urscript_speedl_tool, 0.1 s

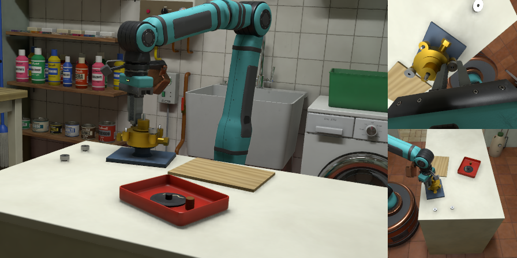R -151 246 1275, 0 100 0, -59 0 80, 22. Camera 351, 1 21 98, 100 -6 0

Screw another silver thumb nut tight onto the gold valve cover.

speedl(in_tool([0.000, -0.002, -0.003, 0.01, 0.00, 0.96]), a=5)
rq_move(255)
